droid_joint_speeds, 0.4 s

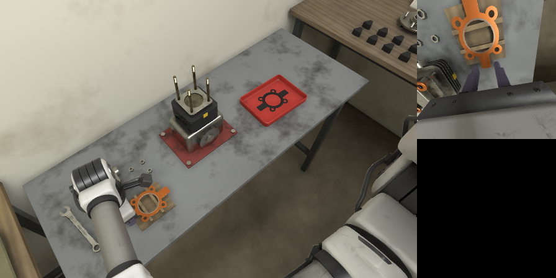R joints -89 79 101 96 103 80 81, 635 328 757, 0 0 -100, -100 0 0, 34. Torso joints 646. Base. Camera 305 287 1458, 45 -32 -84, -63 -77 -4

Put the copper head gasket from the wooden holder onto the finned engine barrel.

[0.01, -0.03, 0.04, -0.03, 0.03, -0.04, 0.01, 0.69, 0.000, 0.000, 0.000, 0.000]
